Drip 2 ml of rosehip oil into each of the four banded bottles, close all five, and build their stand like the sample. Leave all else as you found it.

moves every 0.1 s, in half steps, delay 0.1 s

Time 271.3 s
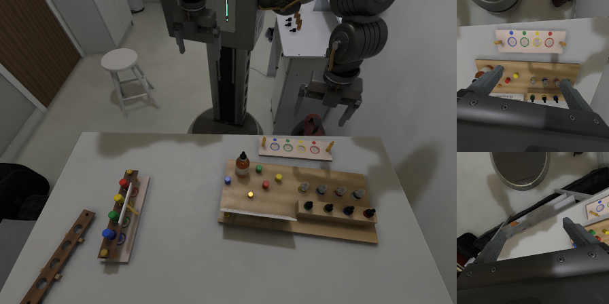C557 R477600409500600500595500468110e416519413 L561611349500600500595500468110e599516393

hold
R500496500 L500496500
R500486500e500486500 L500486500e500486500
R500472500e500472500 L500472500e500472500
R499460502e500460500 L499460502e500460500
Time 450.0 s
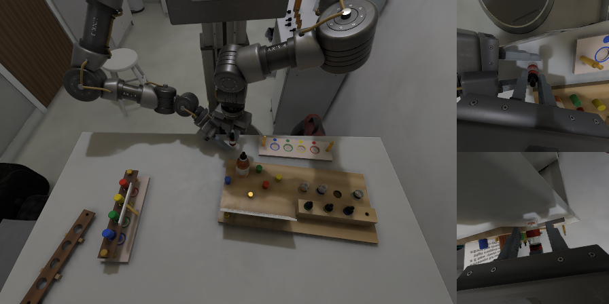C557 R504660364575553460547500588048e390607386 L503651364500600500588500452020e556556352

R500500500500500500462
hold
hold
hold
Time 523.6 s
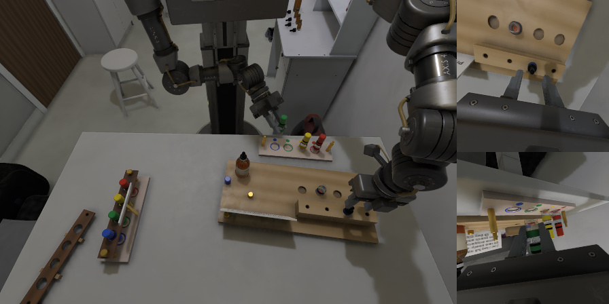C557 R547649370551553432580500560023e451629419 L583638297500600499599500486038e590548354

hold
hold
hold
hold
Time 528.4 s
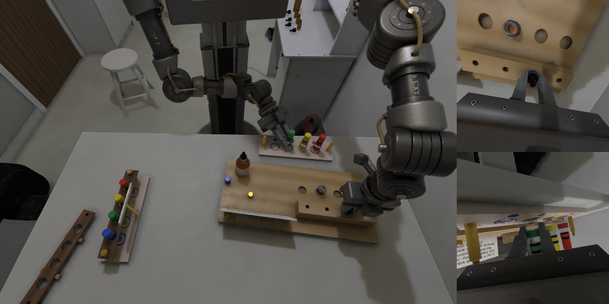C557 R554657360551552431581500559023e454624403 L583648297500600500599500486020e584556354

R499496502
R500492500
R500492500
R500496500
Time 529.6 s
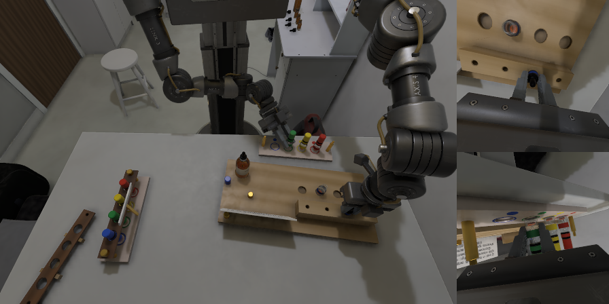C557 R554657359550553432581500559023e455624403 L583648297500600500599500486020e584556354

hold
hold
R499502502
hold
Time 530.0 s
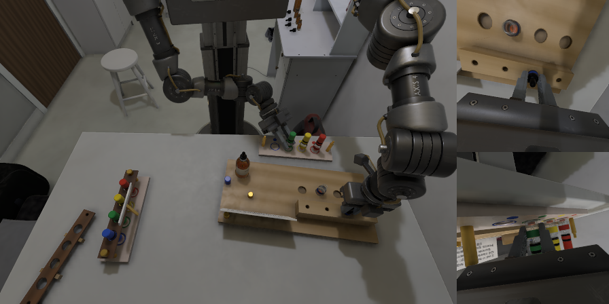C557 R554658359550553431581500559023e455624402 L583648297500600500599500486020e584556354

R499502502502500501511
hold
hold
hold
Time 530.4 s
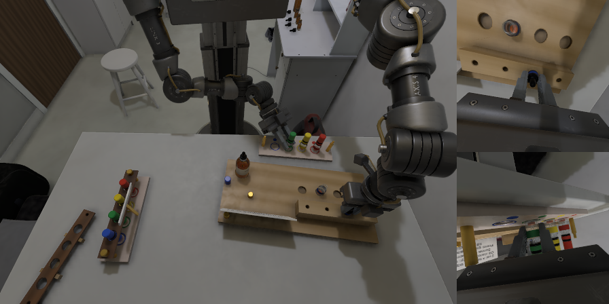C557 R554659359550553432581500559030e455624402 L583648297500600500599500486020e584556354

hold
R500500500e502486464
Re506470430
Re511460418
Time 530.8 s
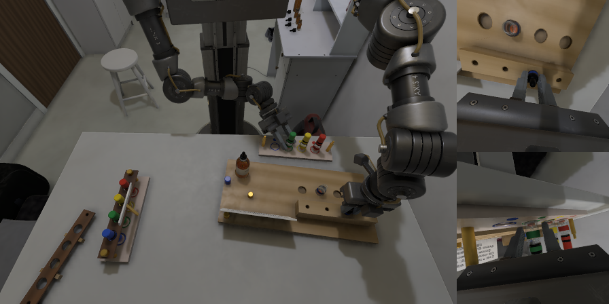C557 R554659360550553432581500559034e455623399 L583648297500600500599500486020e584556354

Re516456421
Re519452428
Re523448433
Re525448438
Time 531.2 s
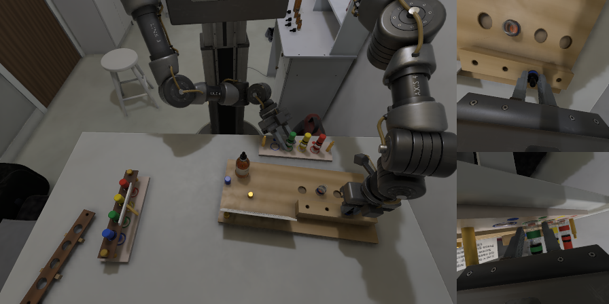C557 R554659359550553432581500559034e458614383 L583648297500600500599500486020e584556354

Re525448445
Re526448452
Re525448457
Re526452464
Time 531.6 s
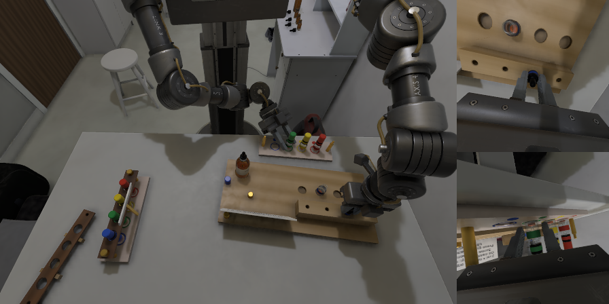C557 R554659359550553432581500559034e464602371 L583648297500600500599500486020e584556354

Re524456470
Re521458475
Re521462480
Re521466484
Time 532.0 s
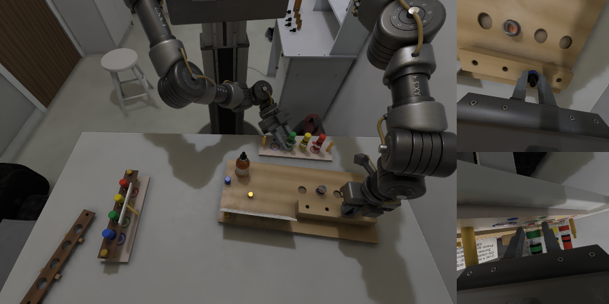C557 R554659359550553432581500559034e469592364 L583648297500600500599500486020e584556354

Re521468487
Re522470490
R499500502e522474494 L500498500
R494494506e512484495 L500490500
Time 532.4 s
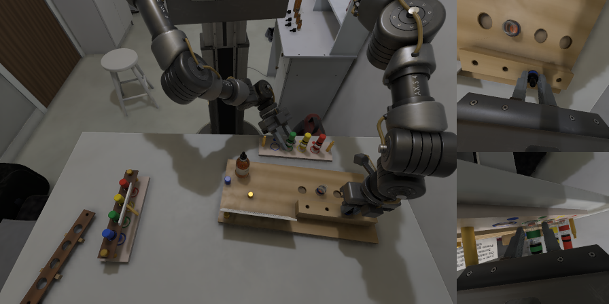C557 R554659359550553432580500559034e475585361 L583648297500600500599500486020e584556354

R489486515 L500480500
R482474522 L500464500
R481462524 L499452502500498500500
R488450516 L496452507500494500500
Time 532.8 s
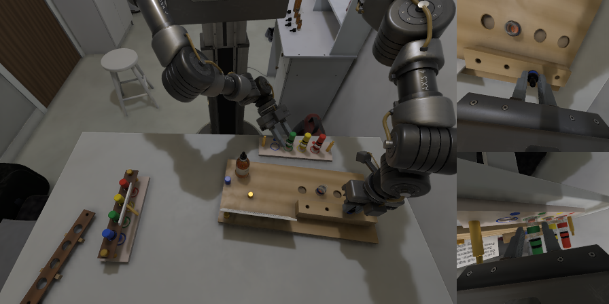C557 R552656362550553432581500559034e475581359 L583644297501600500599499486020e586553354

R495440509 L491458516500486500500
R499432502 L479476536502470501500e554472515
R500430500e473498487 L470490554500452500500e562474520
R500438500e479498492 L461498570500440500500e559484523
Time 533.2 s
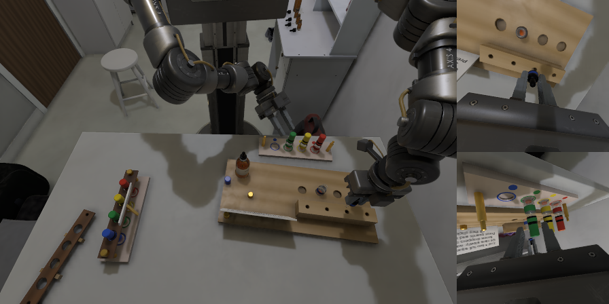C557 R550643364550554432581500559034e470581356 L581636301501600500600499498020e596546356

R500452500e486500496 L459498571499438502500e548496521
R500474500 L468504558501450503500e531508514
R501486498 L480502535501468503500
L489502515502486501500
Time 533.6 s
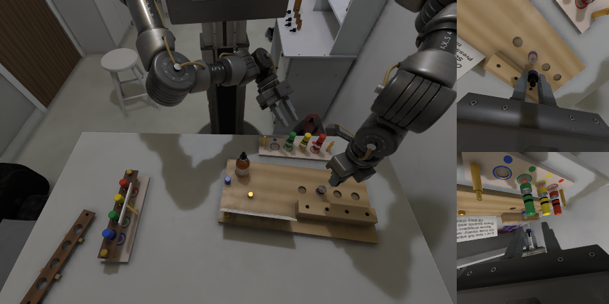C557 R550633365550553432581500559034e465581354 L573636315501600499592500539020e606545360

hold
R499500502
hold
hold
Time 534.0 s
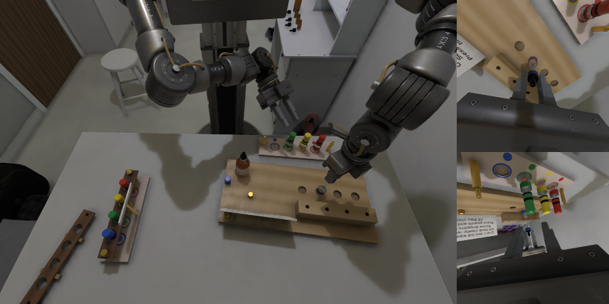C557 R550632364550553432581500559034e465581354 L572636316500600500590500544020e607545361

L500502500
hold
L500500500500498500500
L499504502
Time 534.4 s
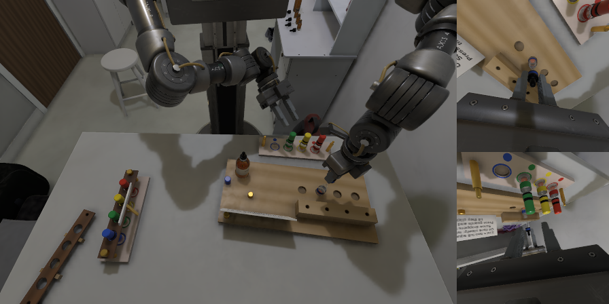C557 R550632364550553432581500559034e465581354 L572636316500600500590500544020e607546360

L499516502
L500532500
L501546498
L498548499
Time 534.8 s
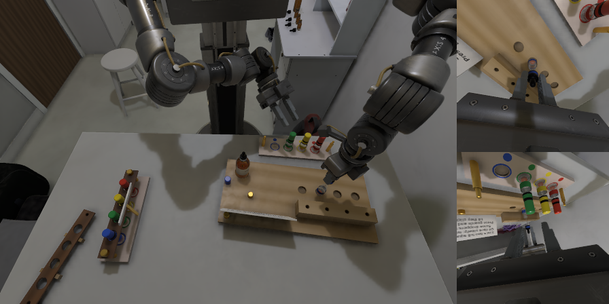C557 R550632364550553432581500559034e465581354 L572640317500600500589500545020e606548360

L497544501500502500500
L500532500500518500500
L500518500500538500500
L500508500500536500500
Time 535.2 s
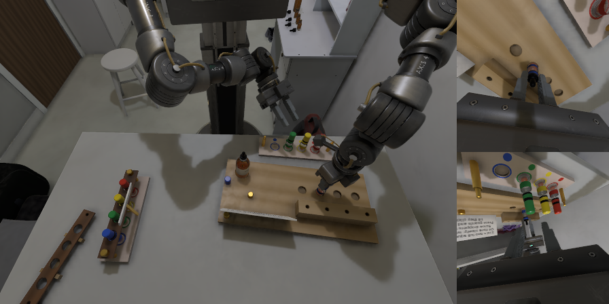C557 R550632364550553432581500559034e465581354 L572649316500600501592500540020e604554360

Re506492497 L500506500500520500500
hold
Re513488498
hold
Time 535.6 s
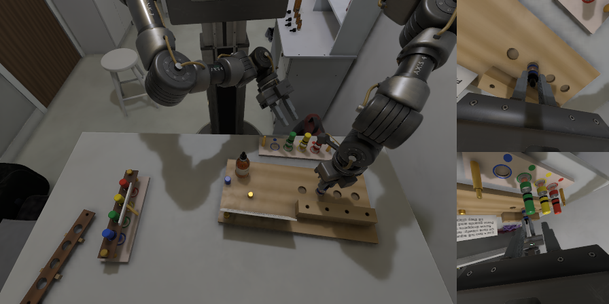C557 R550632365550553432581500559034e466580354 L572649316500600500597500524020e603553360

Re518488501
hold
R501500498e520492505
Re525494508
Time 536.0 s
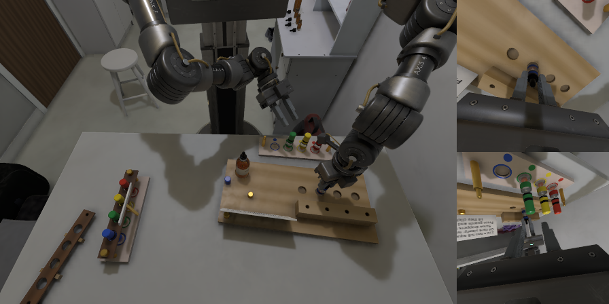C557 R550632365550553432581500559034e468578354 L572649316500600500597500524020e603553360

hold
Re526496511
Re533496515
Re531496514
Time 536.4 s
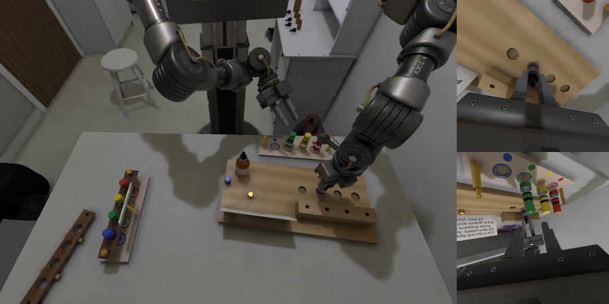C557 R550632365550553432580500559034e473578356 L572649316500600500597500524020e603553360

Re529496514
R496500495 L499506502500520500500
R485500486500496500500 L499506502500562500500e496484495
R466504475500490500500 L500506500500594500500
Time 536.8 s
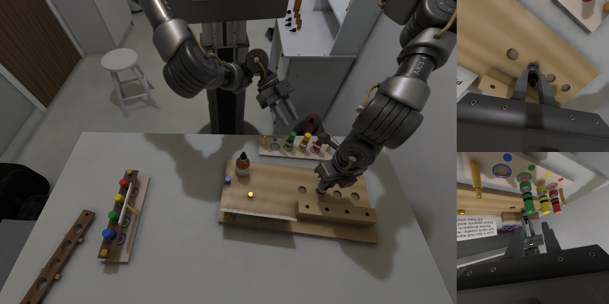C557 R550632364550553432580500559034e478578359 L572649316500600500598500519020e603553360

R440512465500482500500e387518459 L500506500500606500500
R417524463500474500500e331538464 L497506501500610500500
R396540472500468500500e304534475 L497506501500612500500
R382556491501466498500e298532500 L497506501500610500500
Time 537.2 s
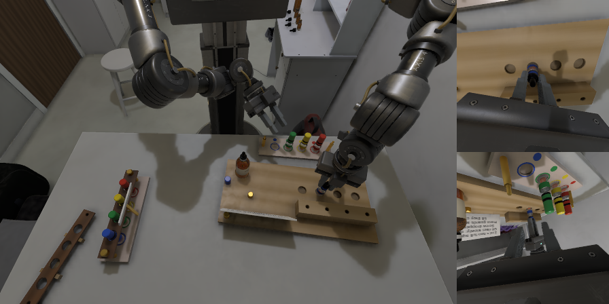C557 R538635358558553439572501569034e455582351 L572649316500600500585500447020e602548359

R374570514501466498500e291542535 L499506502500612500500
R382576531501470498514e309548564 L499506502500612500500
R404576534500476500500e350542574 L499506502500610500500e493492496
R435566527500484500500e401536567 L499506502502610501500e500506500
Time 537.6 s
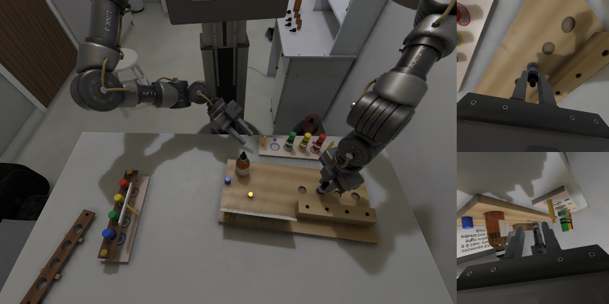C557 R513648360571553454554500584034e413591357 L572649316500600500519500402020e600542357

R467552517500492500500e445530551 L499506502502612501500e502508501
R489534507e475522534 L501506503502612501500e502506501
R499516502e488514521 L501506503502612501500e500504500
Re491506511 L501506503500610500500e500504500
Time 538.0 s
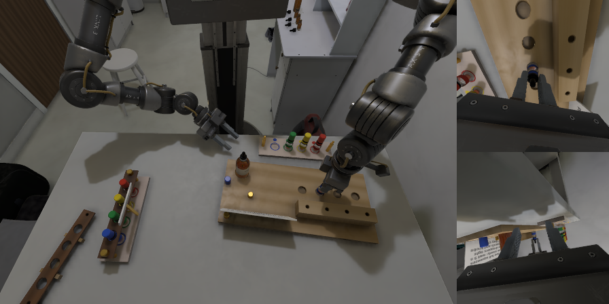C557 R504660364574553459548500588048e398597369 L572649316500600500442500419020e600543357

R500500500 L501506503500610500500e499504497
L501506503502610501500e498502499
L501506503503610499500e497504501
L501506503501610498500e499504502
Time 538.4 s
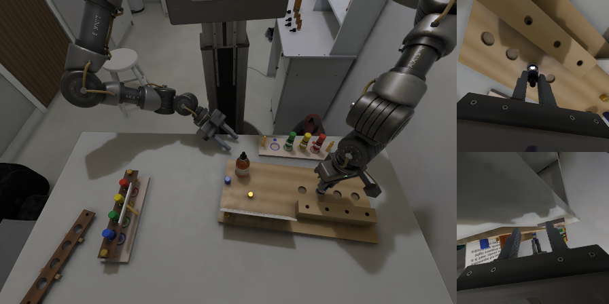C557 R504660364574553459548500588048e397598371 L572650316500600500401500487020e600543357

L501506503500610500500e500502500
L501506503500612500500e500502500
L501506503500612500500e499506497
L502506501503612499500e497506501
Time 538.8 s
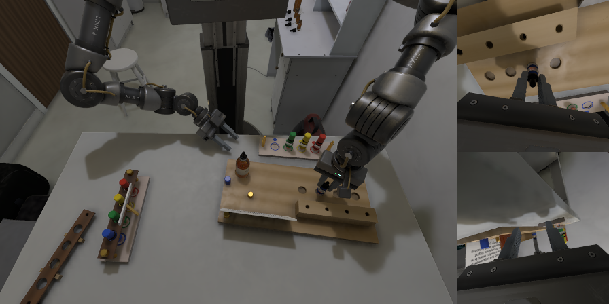C557 R504660364574553459548500588048e397598370 L572650316500600499422500563020e600542357

L502506501503610499500e497506501
L502506501500606500500
L502506501500598500500e498502499
L502506501500578500500
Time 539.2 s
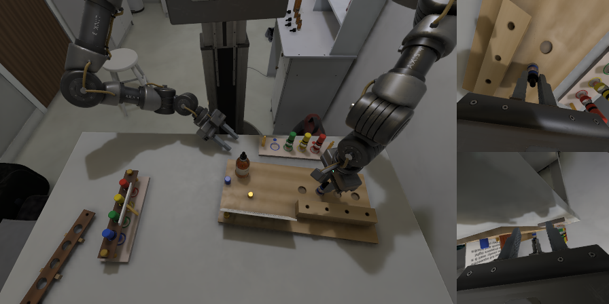C557 R504660364574553459548500588048e397598370 L572650316500600500492500600020e599542357

L502506501500550500500
L502506501500524500500
L502506501501510498500
hold
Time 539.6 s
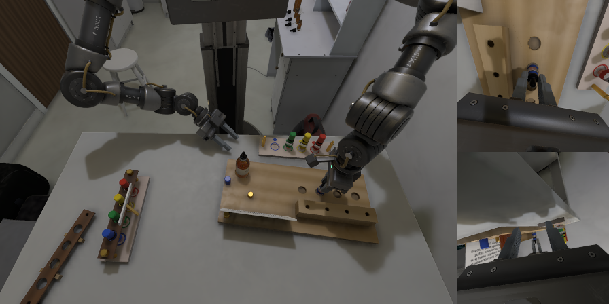C557 R504660364574553459548500588048e397598370 L572650316500600500532500595020e599542357

hold
hold
hold
R501500498
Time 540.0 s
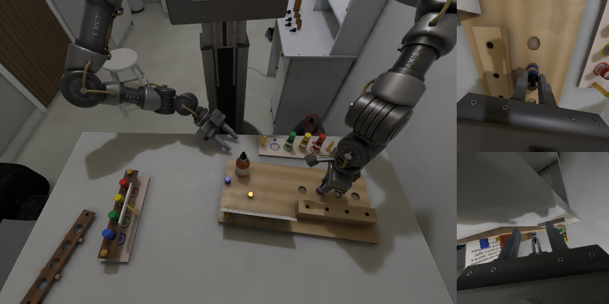C557 R504660364574553459548500588048e397598370 L572650316500600500533500594020e598542356

R502502497
hold
hold
hold
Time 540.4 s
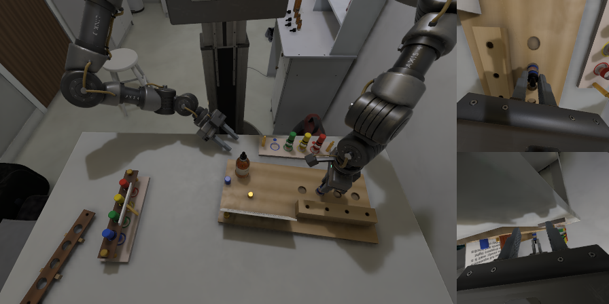C557 R504660363574553459548500588048e398598370 L572650316500600500533500594020e598542356

R500500500500498500500 L502500501
L502492501
L499478502500498500500
L495466504500492500500
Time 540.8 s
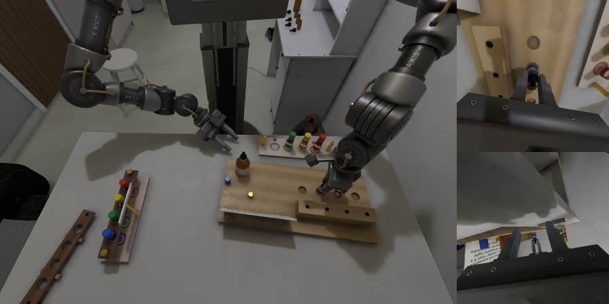C557 R504660363575553460547500588048e397598370 L572649316500600500533500594020e599541357

L487466511500476500500
L476474516500458500500
R500500500 L464486525500432500500
L453496533500410500500
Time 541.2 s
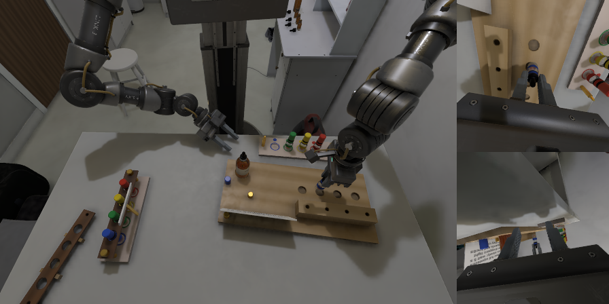C557 R504660363575553460547500588048e397598370 L569643318500600500517500599020e601537357

L445500538500398500500
L443500538500394500500
L442500540500390500500
R500498500 L442500540500390500500
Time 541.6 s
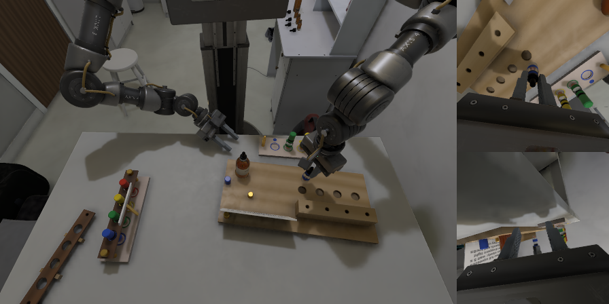C557 R504660363575553460547500588048e397598370 L558642326500600500447500585020e600543357

L442500540500390500500
L442500540500390500500e476518493
L442500540500390500500e465506489
L442498540500390500500e461494487
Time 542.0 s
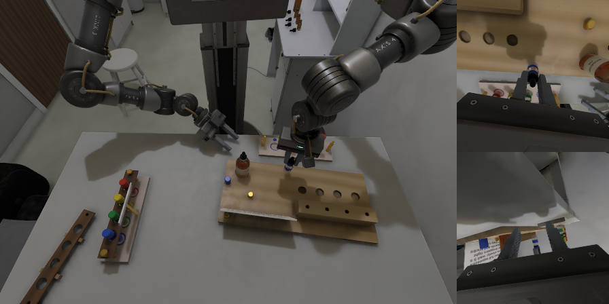C557 R504660363575553460547500588048e397598370 L546642334500600500402500520020e596549356

L442500540500390500500e459496487
L443502541502388501500e453494486
L443500541502388501500e453502489
L444500539500390500500e449498489
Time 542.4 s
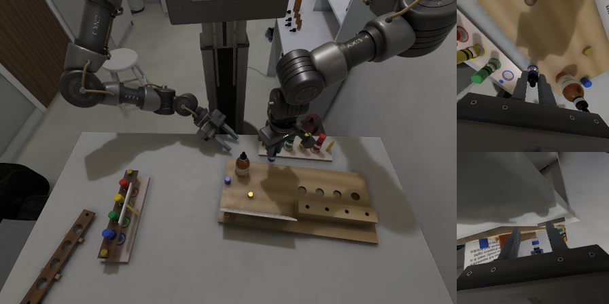C557 R504660363575553460547500588048e397598370 L533642343500600500419500442020e587548353

L443500541500392500500e446496489
L442498540500390500500e441494491
L442500540502390501500e446500494
L443500538502390501500e440498495
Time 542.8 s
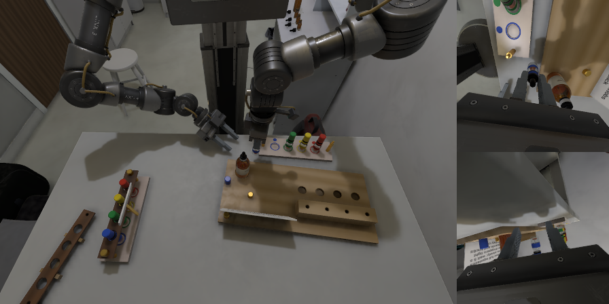C557 R504660363575553460547500588048e397598370 L521642352500600500486500401020e575547351

L444500539500390500500e437502498
L444500539500392500500e436498499
L452502534500408500500e451504501
L463506527500426500500e463518504
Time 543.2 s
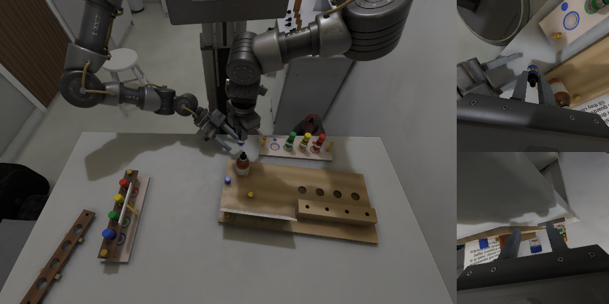C557 R504660363575553460547500588048e397598370 L509643360500600500562500421020e562547350

L476518516502452501500e476524505
L488530509500474500500e485528505
L495536504
L499534502
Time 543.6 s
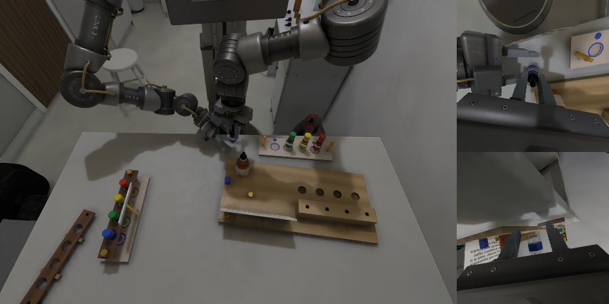C557 R504660363575553460547500588048e397598370 L503646364500600500587500451020e556552351

L500520500
L501508498
hold
L502500501
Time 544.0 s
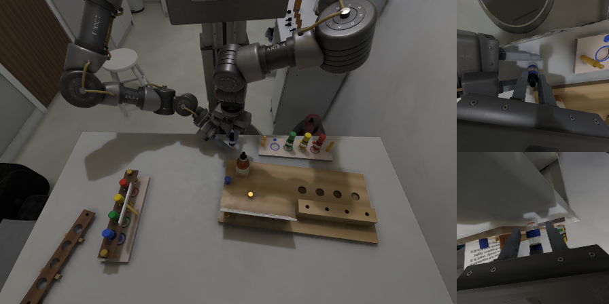C557 R504660363575553460547500588048e397598370 L502651364500600500587500451020e555556352

L502500501500498500500
hold
hold
hold
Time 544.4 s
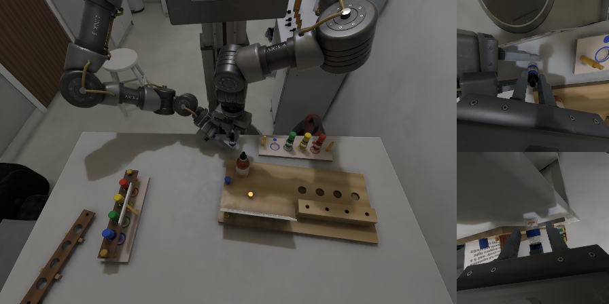C557 R504660363575553460547500588048e397598370 L503651364500600500588500452020e556556352

R500500500500500500460
R500500500500500500460
R500500500500500500460
R500500500500500500460
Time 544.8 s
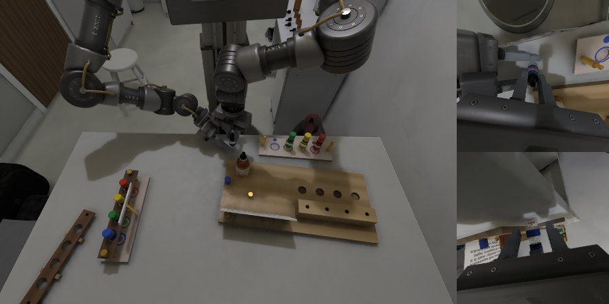C557 R504660363575553460547500588047e397598370 L503651364500600500588500452020e556556352

R500500500500500500468
hold
L500500500500502500500
L500500500500516500500
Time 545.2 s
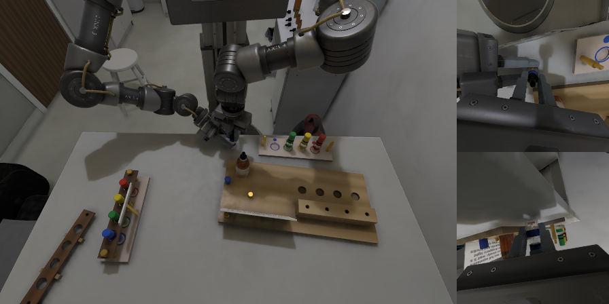C557 R504660363575553460547500588023e397598370 L503651364500600500588500452020e556556352

L500500500500534500500
L500500500500562500500
L499500502500588500500e490476497
L499500502500602500500
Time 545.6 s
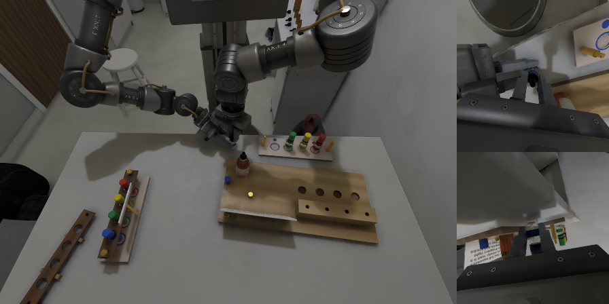C557 R504660363575553460547500588023e397598370 L503651364500600500573500431020e555555352

L499500502500606500500
L499500502500610500500e483470497
L499500502500610500500
L500500500500610500500e496492500
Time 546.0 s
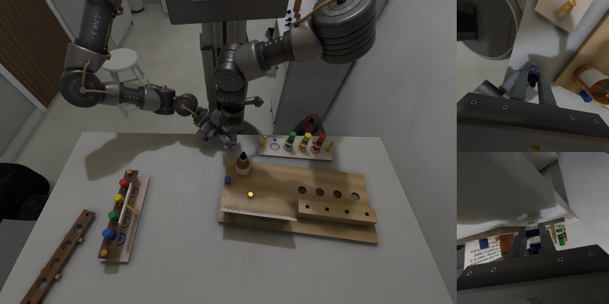C557 R504660363575553460547500588023e397598370 L503651364500600500503500400020e552549351

L500500500500610500500
L500500500500610500500e504506500
L500500500500610500500
L499500502500608500500e504508500
